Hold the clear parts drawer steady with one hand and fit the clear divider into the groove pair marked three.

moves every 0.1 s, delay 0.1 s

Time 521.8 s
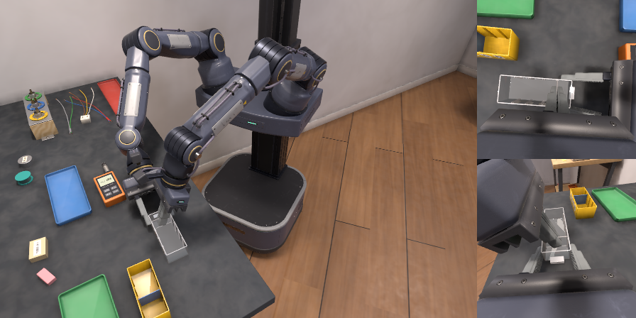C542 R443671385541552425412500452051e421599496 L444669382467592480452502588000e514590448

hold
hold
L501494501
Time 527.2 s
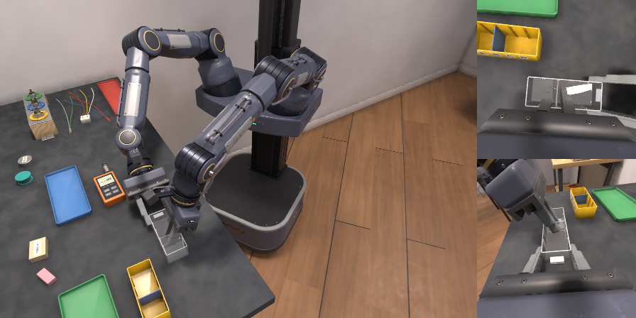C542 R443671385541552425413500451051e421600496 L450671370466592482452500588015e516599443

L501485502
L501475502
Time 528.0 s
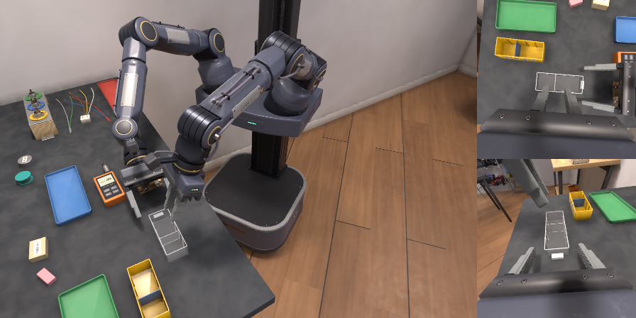C542 R439662392541552425412500452085e418590503 L456646375466592481452500588045e523583449

R488467524 L510484509
R491476518 L507490505
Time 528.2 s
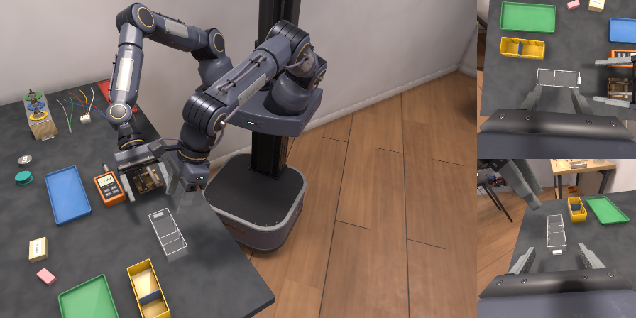C542 R437655396541552425412500452085e417586507 L457643376466592481452500588059e524580450

R494487510
R498494504 L501498502
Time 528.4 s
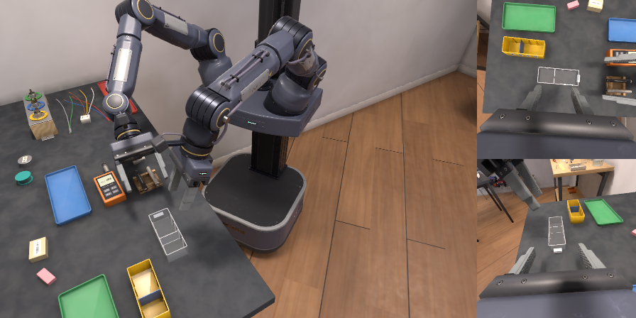C542 R435651400541552425412500452085e417581511 L459641377466592481452500588059e526578451

R501499501
hold
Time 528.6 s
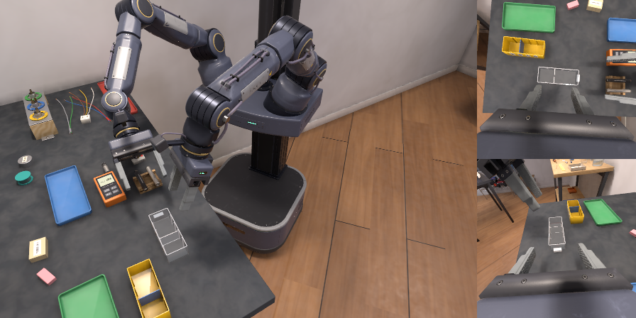C542 R435651400541552425412500452085e417580512 L459641377466592481452500588059e526578451

R501499501
hold
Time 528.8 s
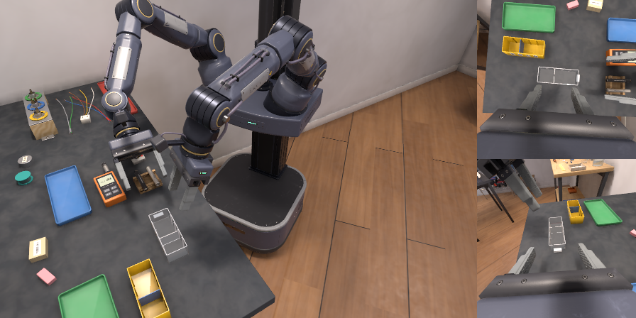C542 R435651400541552425413500452085e417580511 L459641377466592481452500588059e526578451

hold
hold
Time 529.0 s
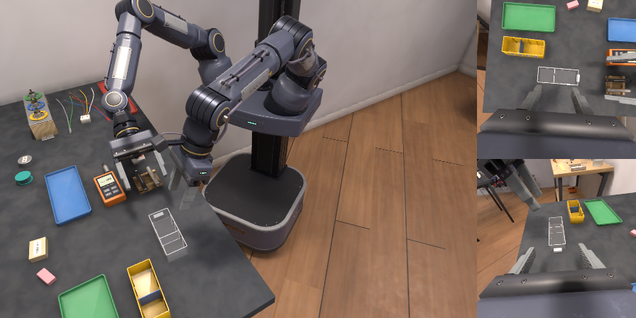C542 R435651400541552426413500452085e417580512 L459641377466592482452500588059e526578451

hold
hold
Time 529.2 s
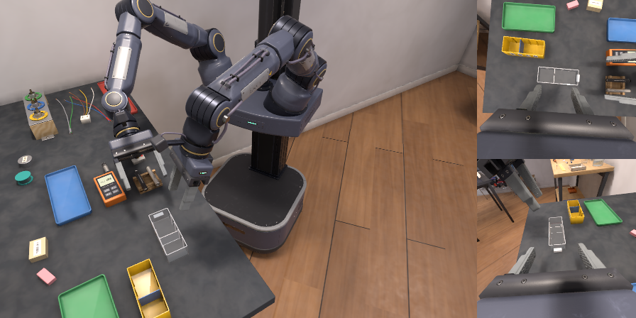C542 R435651400541552426413500452085e417580512 L459641377466592482452500588059e526578451

done
